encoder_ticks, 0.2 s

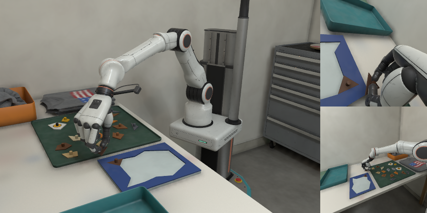R joints 3 29 77 8 45 -42, 804 33 54, 4 2 -100, 96 27 4, 0, tips 24 51 154, 26 80 157, 10 64 91, -15 60 82, -31 59 74. Torso joints 299. Base. Camera 1447 773 575, -75 -56 -35, -60 80 1
2080,2375,2920,2142,2554,1573,0,24,51,154,26,80,157,10,64,91,-15,60,82,-31,59,74,299,0,0,2048

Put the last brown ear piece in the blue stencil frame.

2019,2368,2930,1987,2506,1846,0,25,54,153,26,77,155,10,64,91,-15,59,82,-30,59,74,299,0,0,2048
